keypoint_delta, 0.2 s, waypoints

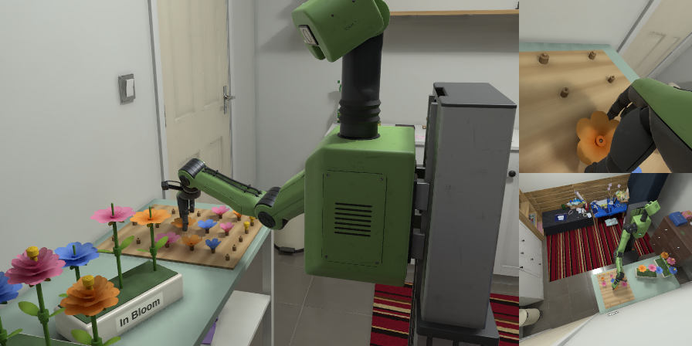R -249 602 1388, -6 100 -1, -27 0 96, 44, tips 15 5 125, 15 86 125, 6 43 74, -10 41 66. Base. Camera 643, 0 30 95, 100 1 0

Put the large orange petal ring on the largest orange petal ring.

R500500500499500504501500495t500502500i500496500m500500498r500500498 B500500500
